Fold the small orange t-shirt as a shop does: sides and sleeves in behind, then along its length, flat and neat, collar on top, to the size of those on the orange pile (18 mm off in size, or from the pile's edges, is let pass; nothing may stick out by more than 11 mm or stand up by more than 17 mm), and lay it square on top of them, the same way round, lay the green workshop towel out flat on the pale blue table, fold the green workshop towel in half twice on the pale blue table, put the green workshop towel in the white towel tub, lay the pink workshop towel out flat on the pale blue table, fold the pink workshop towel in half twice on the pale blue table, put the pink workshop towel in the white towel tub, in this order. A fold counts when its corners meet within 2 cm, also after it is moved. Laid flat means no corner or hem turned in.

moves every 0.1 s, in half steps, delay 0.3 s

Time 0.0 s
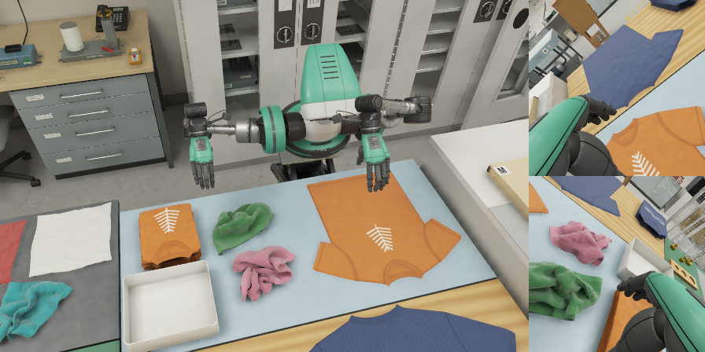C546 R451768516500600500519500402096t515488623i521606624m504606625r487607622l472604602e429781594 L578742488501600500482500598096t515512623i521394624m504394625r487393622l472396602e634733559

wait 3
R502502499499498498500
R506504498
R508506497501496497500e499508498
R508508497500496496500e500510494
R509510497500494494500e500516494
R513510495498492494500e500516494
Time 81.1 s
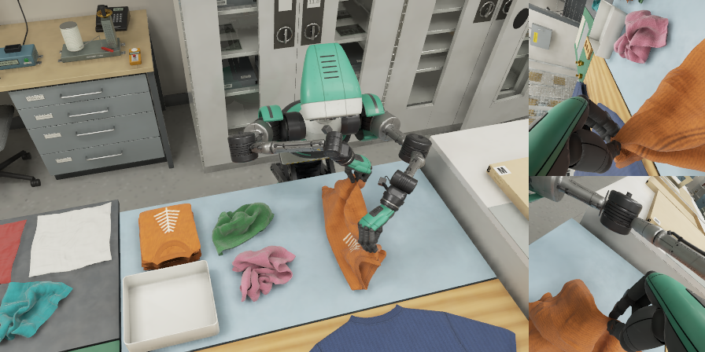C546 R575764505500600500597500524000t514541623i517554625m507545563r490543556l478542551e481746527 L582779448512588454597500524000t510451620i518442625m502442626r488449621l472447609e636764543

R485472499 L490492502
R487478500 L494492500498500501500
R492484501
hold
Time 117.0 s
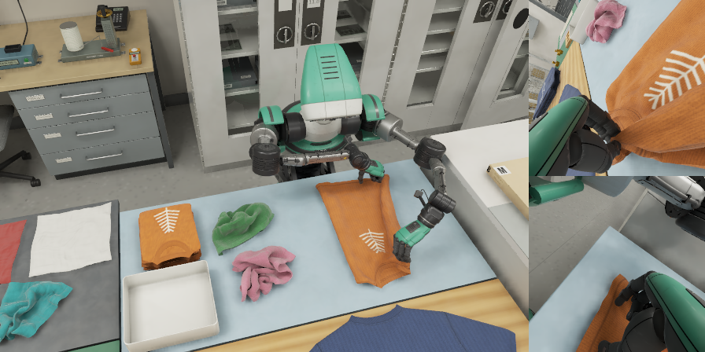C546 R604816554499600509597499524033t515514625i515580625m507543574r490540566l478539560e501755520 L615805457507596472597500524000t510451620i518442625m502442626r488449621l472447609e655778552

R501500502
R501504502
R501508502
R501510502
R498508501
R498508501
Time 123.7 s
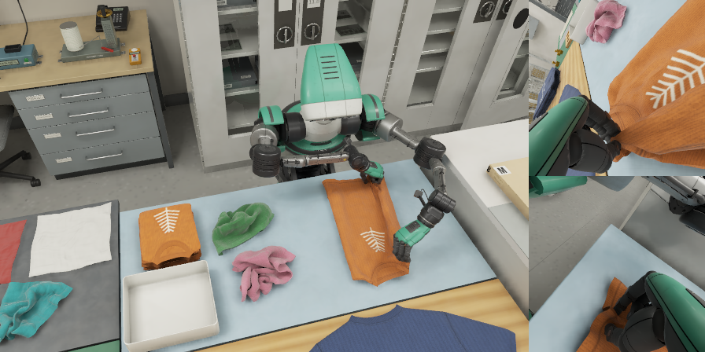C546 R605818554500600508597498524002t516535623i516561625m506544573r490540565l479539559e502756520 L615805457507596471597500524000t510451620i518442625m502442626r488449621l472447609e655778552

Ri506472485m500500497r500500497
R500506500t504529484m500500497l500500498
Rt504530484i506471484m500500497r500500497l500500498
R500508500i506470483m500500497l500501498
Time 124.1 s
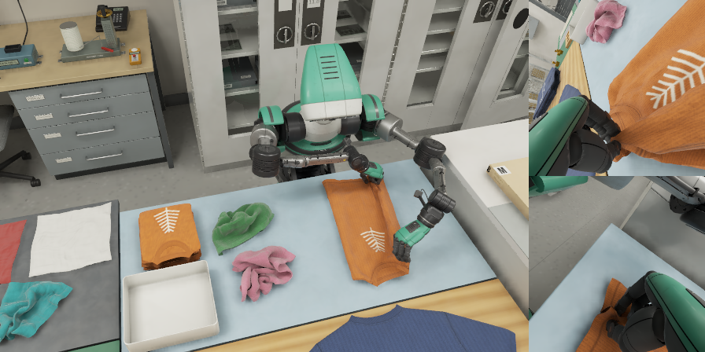C546 R605818554500600508597498524000t516541622i516556623m507544570r490540562l479539555e502756520 L615805457507596471597500524000t510451620i518442625m502442626r488449621l472447609e655778552

Rt504531484m500500497r500501497l500501498
Rm500500497
Rl500501499
Rm500501498r499501499l500501499
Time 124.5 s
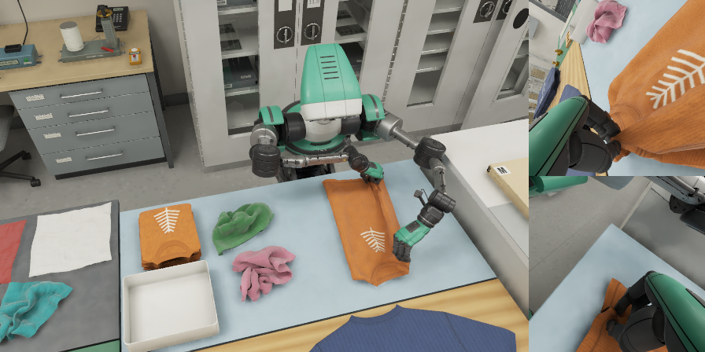C546 R605818554500600508597498524000t516540622i517556623m507544566r490540559l479540553e502756520 L615805457507596471597500524000t510451620i518442625m502442626r488449621l472447609e655778552

Rt504531483i506469482
Rr500501499l500501499
R500500500500500500500r500501499
hold
R498498501
R496492501r500501500
R494484500
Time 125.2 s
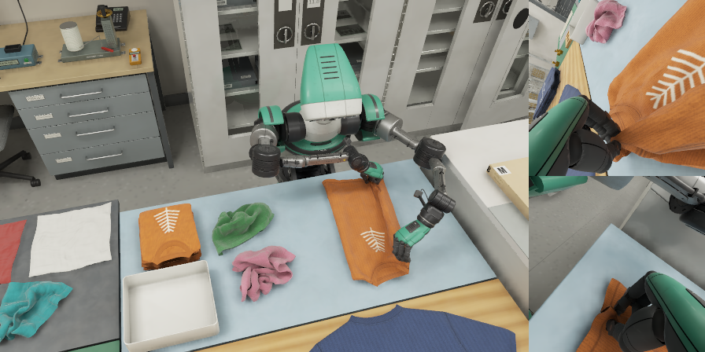C546 R605818554500600508597498524000t516541622i517556624m507545563r490542556l478542551e501756520 L615805457507596472597500524000t510451620i518442625m502442626r488449621l472447609e655778552

R493476498
R493472498501500502500t504532483
R494470500
R494470500
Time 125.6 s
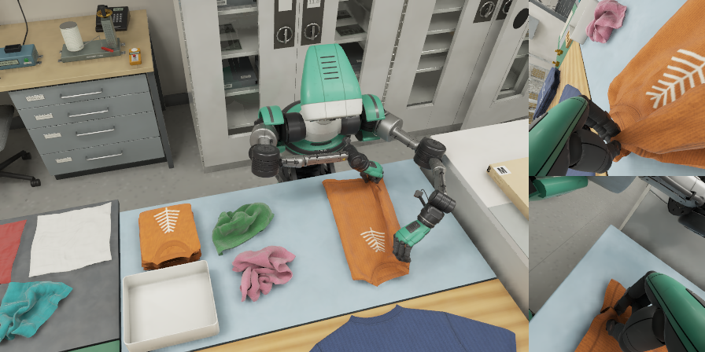C546 R604816554500600508597498524000t516541622i517556624m507545563r490543556l478542551e500756520 L615805457507596471597500524000t510451620i518442625m502442626r488449621l472447609e655778552

R496472500i506468482
R496476500
R496482500e496488506
R496486500t504533482e493488505
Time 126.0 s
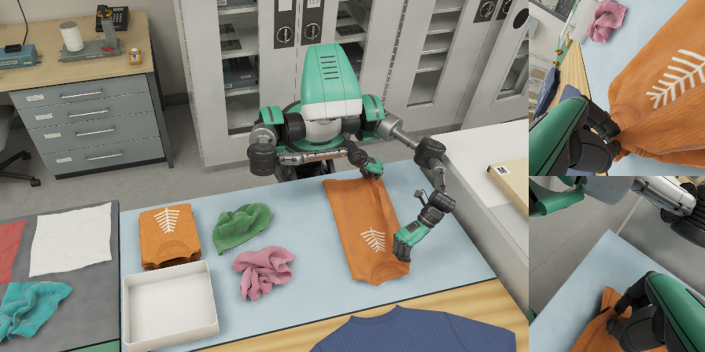C546 R602810554499600509597499524000t516541622i517556624m507545563r490543556l478542551e498754520 L615805457507596471597500524000t510451620i518442625m502442626r488449621l472447609e655778552

Ri506468481e496496501
R500496500
hold
hold
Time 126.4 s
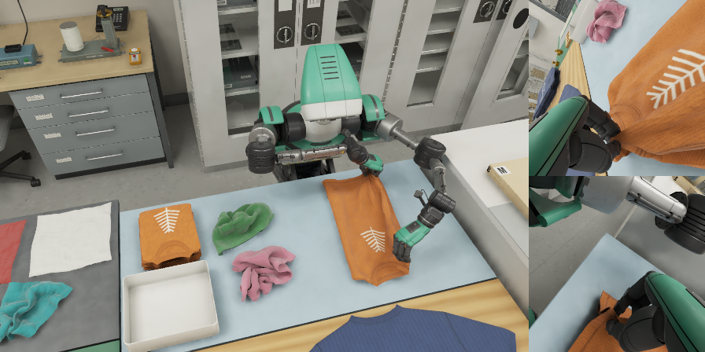C546 R602807553499600509597498524000t516541623i517556624m507545563r490543556l478542551e497753521 L615805457507596472597500524000t510451620i518442625m502442626r488449621l472447609e655778552

hold
R496494501 L496494501
R492490501 L493488498
R487482499 L488482496497500499500
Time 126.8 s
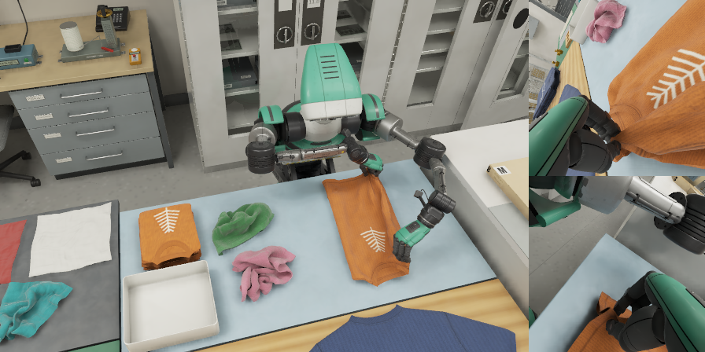C546 R602807553499600509597499524000t516541623i517556624m507545563r490543556l478542551e497753521 L615805457507596472597500524000t510451620i518442625m502442626r488449621l472447609e655778552

R484478497503498501500 L485480495496500500500
R480474497 L481476494496500500500
R478472498503500501500 L478474493496500500500
R475472496504500500500 L476472492496500500500
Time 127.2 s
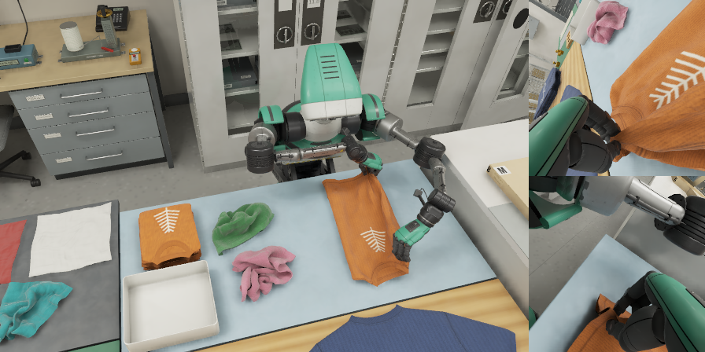C546 R600804553499600509597499524000t516541623i517556624m507545563r490543556l478542551e495753521 L613802456508595471597500524000t510451620i518442625m502442626r488449621l472447609e654777551

R475472496 L476472492495500498500
R475474496503500503500 L476472492495500498500
R476474498503500503500 L476474492496500500500
R475474496e479498506 L476474494496500500500
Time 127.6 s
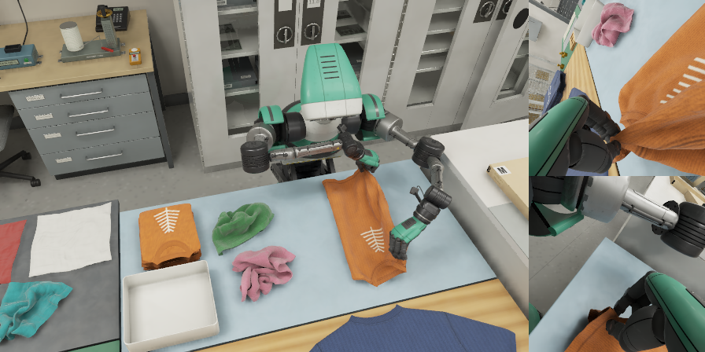C546 R596799552499599511597498524000t516541623i517556624m507545563r490543556l478542551e490754521 L609797455508594468597500524000t510451620i518442625m502442626r488449621l472447609e651774549

R475474496504500500500e473496508 L476476492496500500500
R475474494504500500500 L476476492495500498500
R473478495 L474478493496500500500
R473476495503500501500 L474474493494500500500
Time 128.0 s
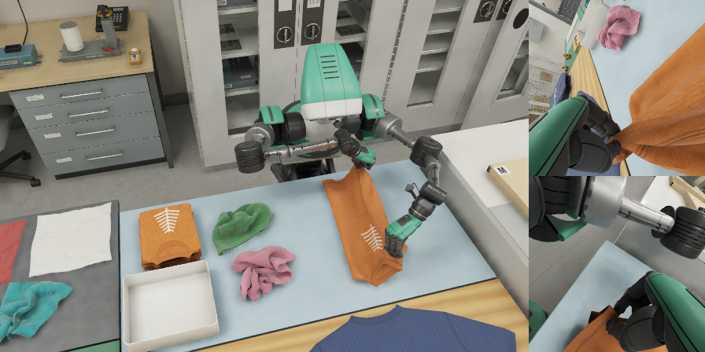C546 R591794551498599513597499524000t516541623i517556624m507545563r490543556l478542551e485753523 L604792453509593465597500524000t510451620i518442625m502442626r488449621l472447609e648772548

R471478498503498503500 L474478493494500500500
R471478496 L472478493495500498500
R470480494505500502500 L471478491495500498500e481480494
R470480494 L471480491495500498500
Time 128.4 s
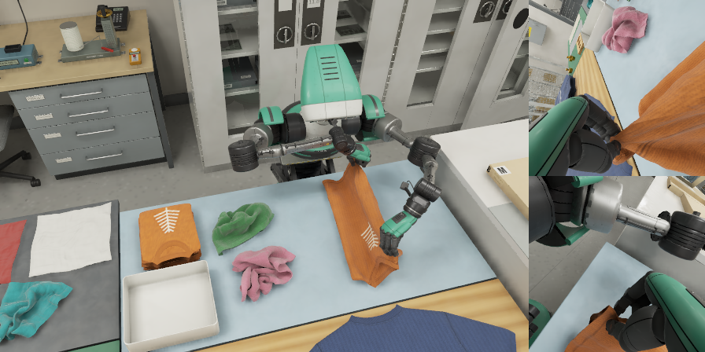C546 R585789550498599516597499524000t516541623i517556624m507545563r490543556l478542551e480754524 L599788451509592462597501524000t510451620i518442625m502442626r488449621l472447609e645770546

R470480494504500500500 L472480493493500498500
R468482495 L470482494
R468482495503500501500 L469480492496500500500
R468484495503500503500 L468482493496500500500
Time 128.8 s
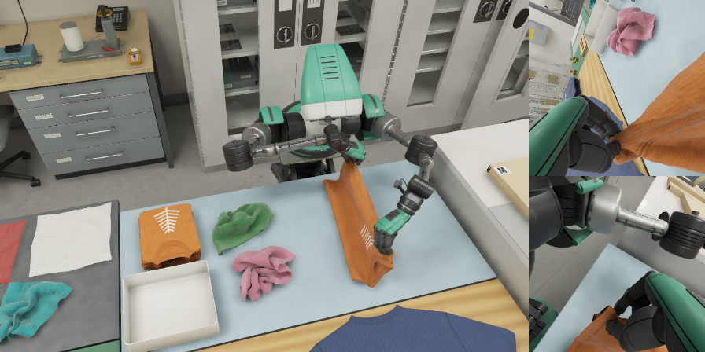C546 R579785549497598518597499524000t516541623i517556624m507545563r490543556l478542551e475755525 L593784450510590458597500524000t510451620i518442625m502442626r488449621l472447609e642767545

R468484495 L469484492493500498500
R468486495503500501500e471500515 L469484492
R466486495 L468484493496500500500
R466488495 L466486493496500500500
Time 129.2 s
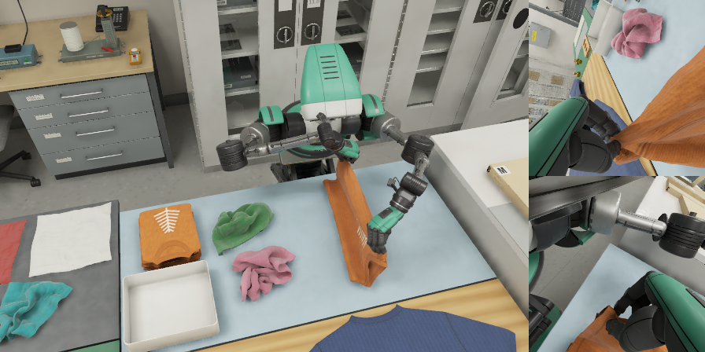C546 R573782548496598520597499524000t516541623i517556624m507545563r490543556l478542551e470756527 L587780448511589456597500524000t510451620i518442625m502442626r488449621l472447609e637765543

R466488495 L466488493496500500500
R469490497 L470490494
R471490496 L473490495497500499500
R478494498 L477492496
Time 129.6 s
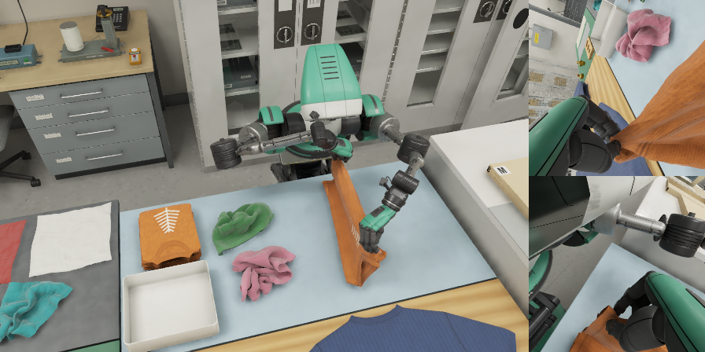C546 R566779547496598521597499524000t516541623i517556624m507545563r490543556l478542551e465757530 L581777446511587453597500524000t510451620i518442625m502442626r488449621l472447609e632764542

R485496499 L483494495497500499500
R492498501
hold
hold
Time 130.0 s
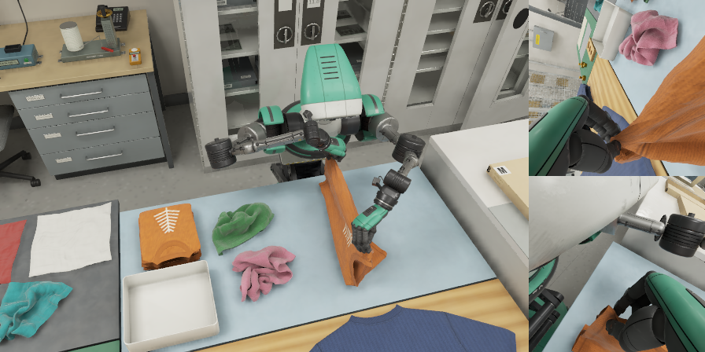C546 R561778546496598521597499524000t516541623i517556624m507545563r490543556l478542551e461759532 L576776445512587452597500524000t510451620i518442625m502442626r488449621l472447609e628763541

hold
hold
R500498500
hold
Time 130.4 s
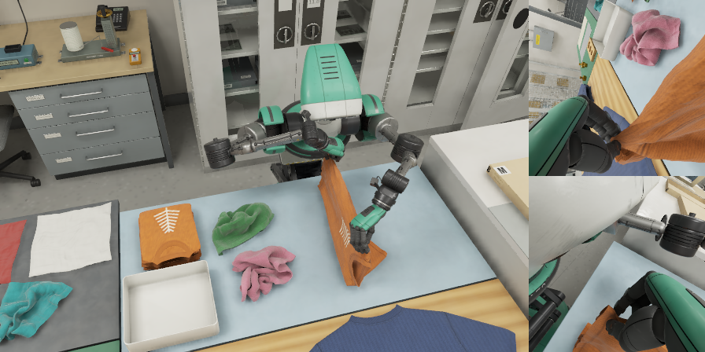C546 R560778546496598521597499524000t516541623i517556624m507545563r490543556l478542551e461759532 L575776445512586451597500524000t510451620i518442625m502442626r488449621l472447609e628763541

hold
hold
hold
hold
R496500500 L496500500
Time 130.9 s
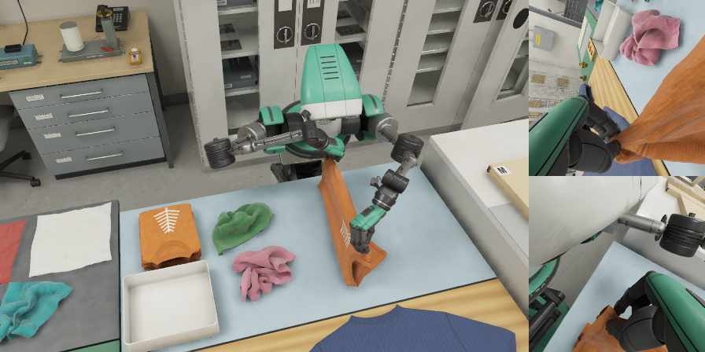C546 R560777546496598521597499524000t516541623i517556624m507545563r490543556l478542551e461759532 L575776445512586451597500524000t510451620i518442625m502442626r488449621l472447609e628763541

R489502500 L489500500498500501500
R482504498 L482502498
R478506498 L480504497
R475506494 L477506496497500499500
R473508495 L475506496
R471510496 L476508498497498499500e491496499
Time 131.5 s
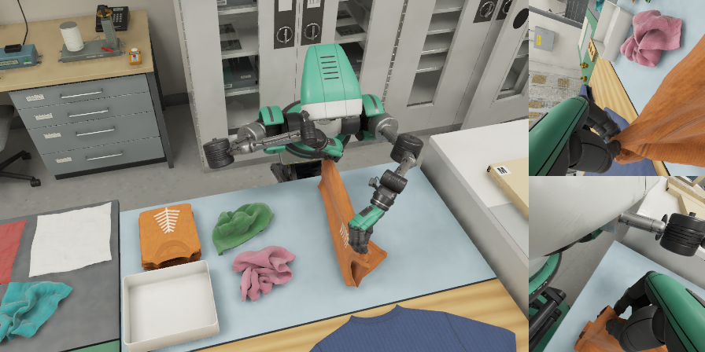C546 R558778546495598521597499524000t516541623i517556624m507545563r490543556l478542551e458760534 L573776445512586451597500524000t510451620i518442625m502442626r488449621l472447609e626763540

R471510496 L478508498
R471512496 L478506498498500501500
R473512495 L480508497
R473514495e475512520 L482510496
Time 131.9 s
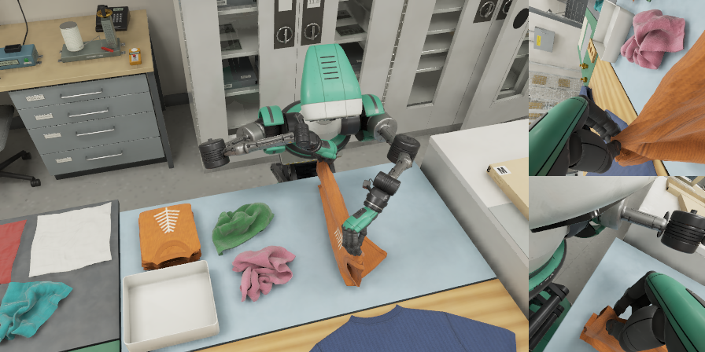C546 R552780544496598521597499524000t516541623i517556624m507545563r490543556l478542551e453763537 L568778444513585450597500525000t510451620i518442625m502442626r488449621l472447609e624763540

R475514496e476508522 L482508498
R476514498 L483508500
R478514499 L487506499
R482512498 L490508497
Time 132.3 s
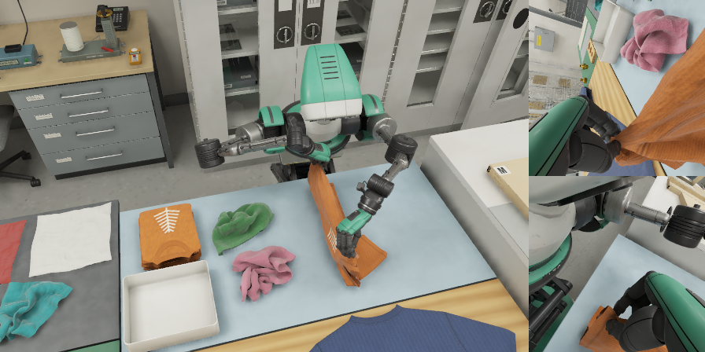C546 R547783543496598521597499524000t516541623i517556624m507545563r490543556l478542551e449766541 L564780443512585449597500524000t510451620i518442625m502442626r488449621l472447609e621763539

R489508498 L493506498
hold
hold
hold
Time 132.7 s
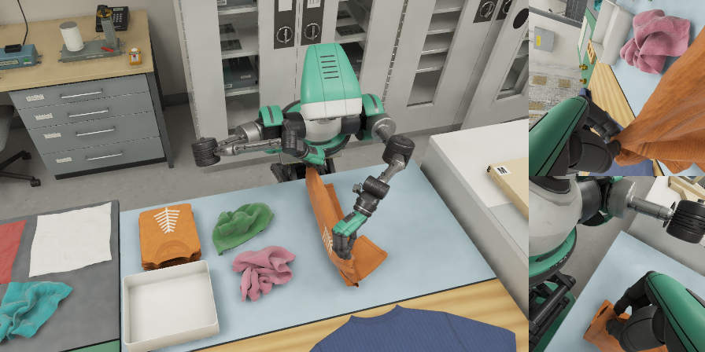C546 R543786543496598521597499524000t516541623i517556624m507545563r490543556l478542551e446767544 L561781443512585449597500524000t510451620i518442625m502442626r488449621l472447609e620764539

hold
hold
hold
R505498502 L505496502
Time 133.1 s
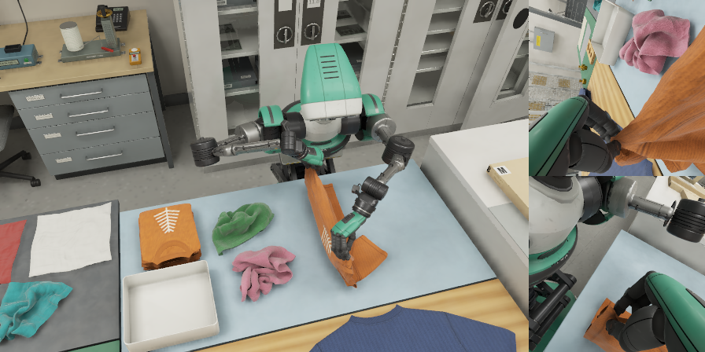C546 R542786543495598521597499524000t516541623i517556624m507545563r490543556l478542551e446767544 L561782443512585449597500524000t510451620i518442625m502442626r488449621l472447609e620764539

R510496503 L511494502
R517494505 L518492504
R521494505 L525492504502500499500
R526494507502500499500 L528494507
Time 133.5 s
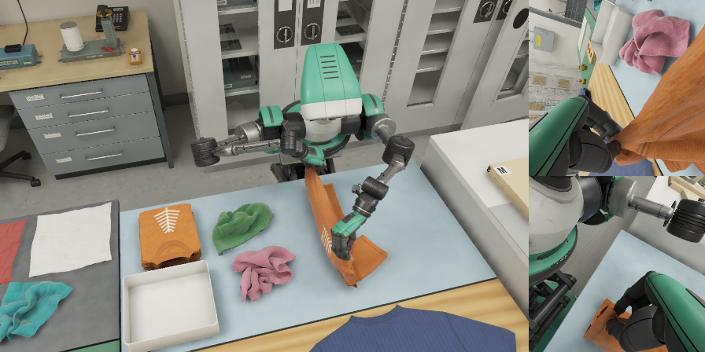C546 R543786543495598521597499524000t516541623i517556624m507545563r490543556l478542551e446767543 L562781443512585449597500524000t510451620i518442625m502442626r488449621l472447609e621764539

R528496507 L530494506503500501500
R528496507 L530496506503500501500
R528498507 L532498505
R529500509 L531498508504500499500
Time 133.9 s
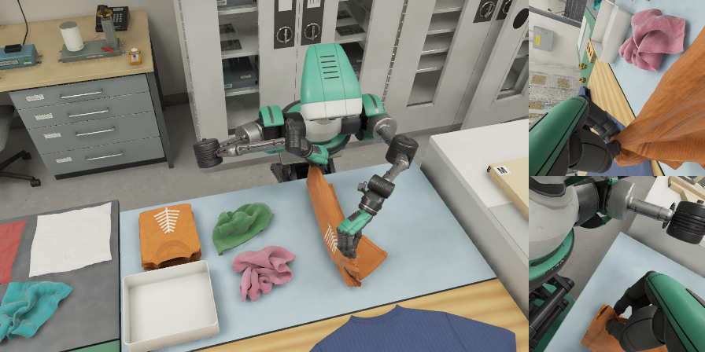C546 R548784544496597522597499524000t516541623i517556624m507545563r490543556l478542551e450766539 L567780444512586450597500524000t510451620i518442625m502442626r488449621l472447609e624764540

R531502508499500498500e518486485 L532500507504500500500
R530504506497500499500 L530502506
R528506507 L530508506504500500500
R528508507497502499500 L527508505504500500500
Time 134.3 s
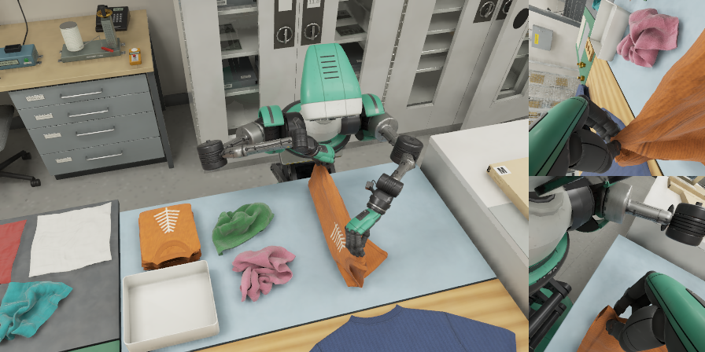C546 R554785545496598522597499524000t516541623i517556624m507545563r490543556l478542551e454764536 L573780445512587452597500524000t510451620i518442625m502442626r488449621l472447609e629764541

R524510506 L525510504e519500506
R519510506 L518508504503500501500
R514506503 L514506503
R508502504 L507502502
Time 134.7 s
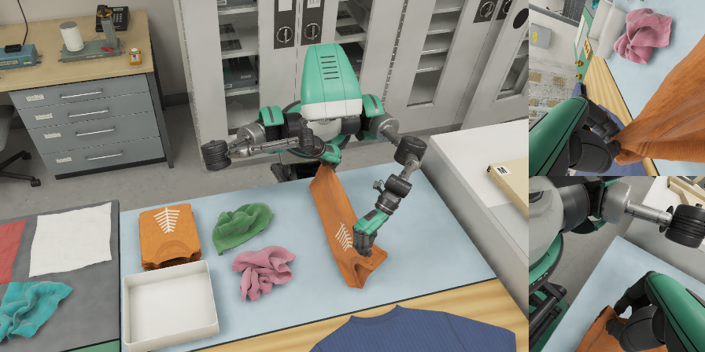C546 R560786546497598520597499523000t516541623i517556624m507545563r490543556l478542551e458762533 L579782446512588454597500524000t510451620i518442625m502442626r488449621l472447609e633766542

hold
hold
hold
hold
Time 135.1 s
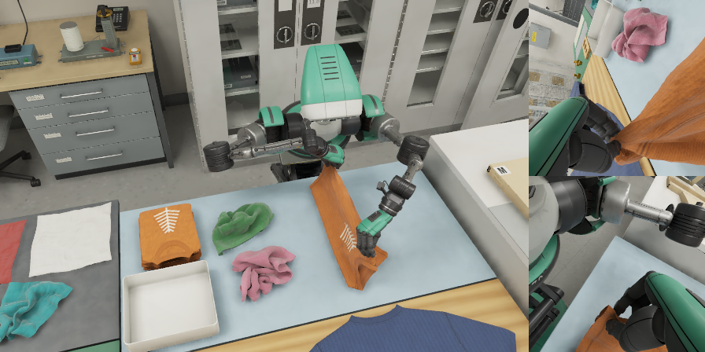C546 R562787547497598520597498523000t516541623i517556624m507545563r490543556l478542551e459762532 L581783446511589455597500524000t510451620i518442625m502442626r488449621l472447609e634766542

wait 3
R496496500499498503500 L496496500499502503500
R489494498498498505500 L489492500498502505500
R482490498499498509500 L482490498496504508500
R477488496498498511500 L478488498495506510500
R473488495499496513500e500484506 L473488495496508512500
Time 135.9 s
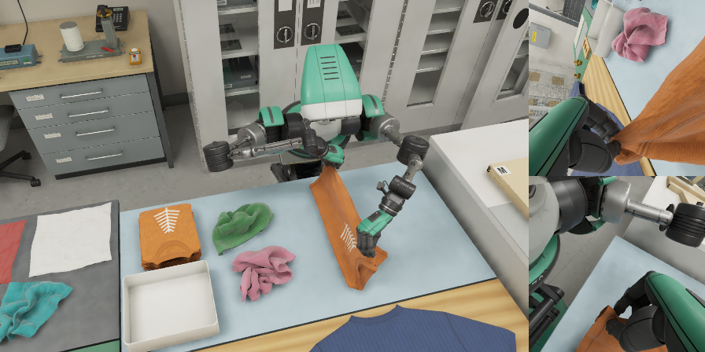C546 R561787547496598520597500524000t516541623i517556624m507545563r490543556l478542551e459762532 L580783446510589455597501523000t510451620i518442625m502442626r488449621l472447609e634766542

R471490496497496516500 L471490496495508515500
R471492496497496516500 L468492495495508515500
R471494496497496514500 L470496494494508513500
R473498495497496514500 L468498493496506512500
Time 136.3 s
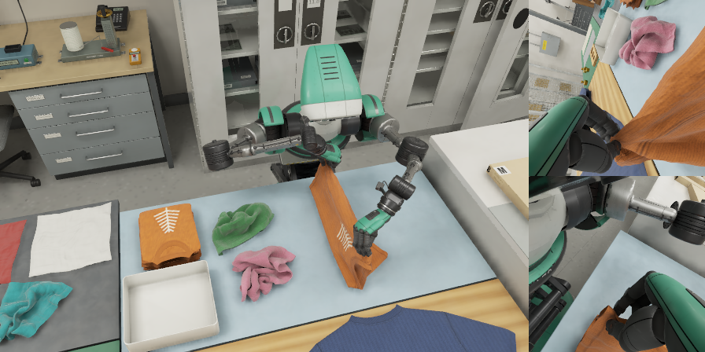C546 R556785545488597518596507526000t516541623i517556624m507545563r490543556l478542551e459760533 L575780445502588452598509519000t510451620i518442625m502442626r488449621l472447609e632767541

R471500496497498514500 L466500493496506512500
R473502495497498514500 L468500495498506511500
R473502495498498511500 L468502495498506511500
R477502496498496511500 L468504495497506510500
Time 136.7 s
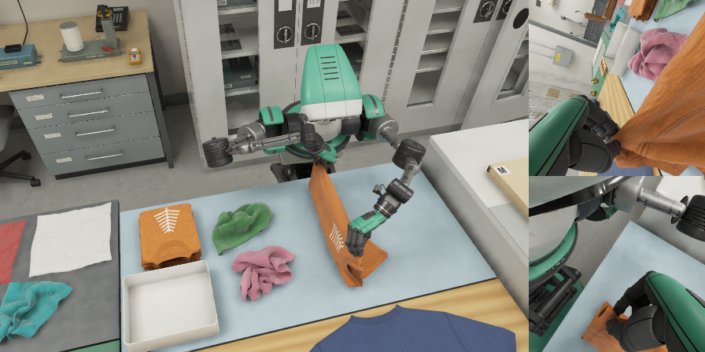C546 R550784544478596516594517528000t516541623i517556624m507545563r490543556l478542551e459759534 L569780444491586450597518514000t510451620i518442625m502442626r488449621l472447609e630770540

R480504497497496510500 L472506493496504508500
R485504499496498508500 L477504496496504508500
R489504500498500505500 L486504497
R494502500 L493500498499502503500
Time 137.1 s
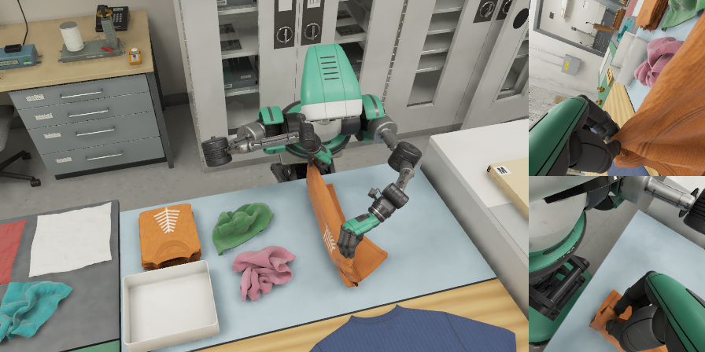C546 R544785543470594514592525529000t516541623i517555624m507545563r490543556l478542551e458759534 L562780443483584449596525510000t510451620i518443625m503442626r488449621l472447609e626772539

R498500501501500502500
L499498503
hold
hold
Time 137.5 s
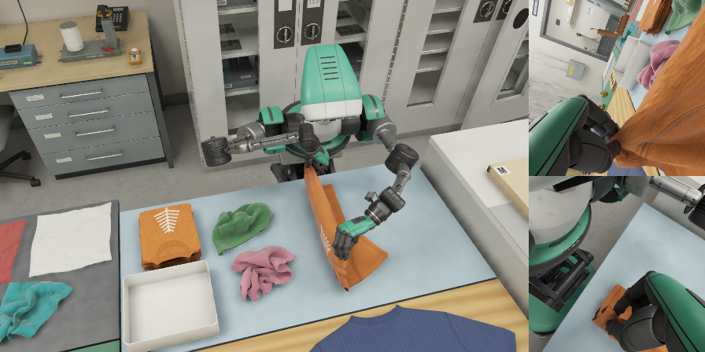C546 R542785543467594513591528529000t516541623i517555624m507545563r490543556l478542551e457759535 L559781442480583448596528508000t510451620i518443625m503442626r488449621l472447609e625773538

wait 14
R498502501 L497504499
R496504500 L493510498
R494506500 L490516497503500501500
R494508500 L489520498
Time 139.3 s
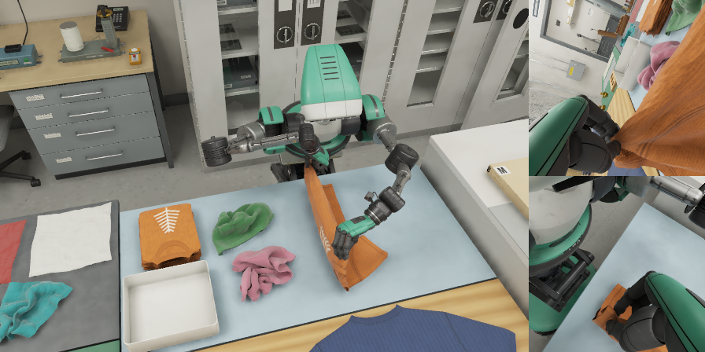C546 R542785543466593513591529529000t516541623i517555624m507545563r490543556l478542551e458759535 L559781442480583448596528508000t510451620i518443625m503442626r488449621l472447609e625773538

R496508501 L490520497503500501500
R498508501 L496516500
R503504501 L503510501
R507502502 L510506503
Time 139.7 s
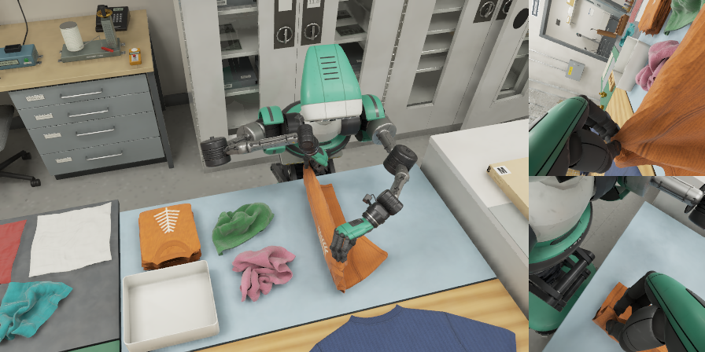C546 R541787543466593513591529529000t516541623i517555624m507545563r490543556l478542551e456760535 L557784442479584449595529508000t510451620i518443625m503442626r488449621l472447609e623775538

R514502503e509488497 L518502504
R518502504e512490493 L527500505
R522500507e518488491 L530500506
R522502507 L532506507503500501500
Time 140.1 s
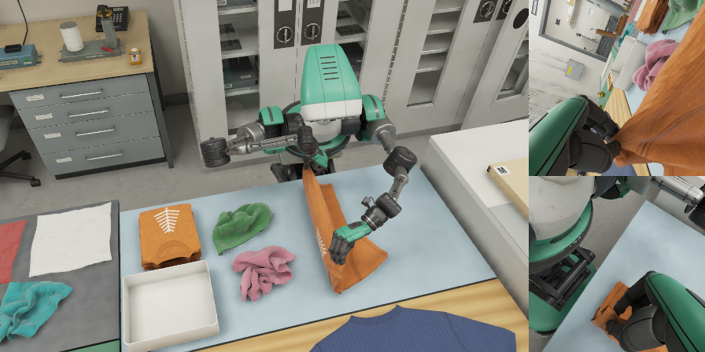C546 R542788543466593513591529529000t516541623i517555624m507545563r490543556l478542551e457760535 L558787442479584450595529508000t510451620i518443625m503442626r488449621l472447609e625776538

R523498504 L531498503e526498507
R521500505 L528498507
R522500507 L526498507
R522500507498500501500 L526500507
